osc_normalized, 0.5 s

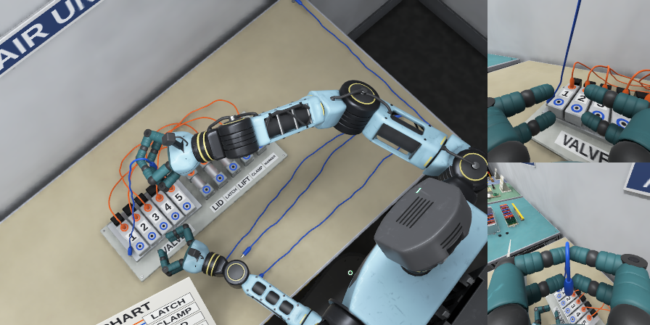R 593 204 532, 64 68 -34, 73 -69 0, 0, tips 19 -4 109, 19 6 111, -19 11 109, -19 -11 108. L 564 278 110, 95 30 -5, 30 -95 0, 30, tips 19 23 109, 19 -23 109, -19 -23 109, -19 23 109. Base. Camera 130 343 1703, 24 -22 -94, -76 -64 -4

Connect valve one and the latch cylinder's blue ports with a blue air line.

[-0.007, 0.010, 0.125, 0.000, 0.000, 0.000, 1.00, 0.000, 0.000, 0.000, 0.000, 0.000, 0.000, 0.000, 0.000, 0.000, 0.000, 0.000, 0.000, 0.000, 0.000, 0.000, 0.000, 0.000, 0.000, 0.46, 0.000, 0.000, 0.000, 0.000, 0.000, 0.000, 0.000, 0.000, 0.000, 0.000, 0.000, 0.000, 0.000, 0.000, 0.000]
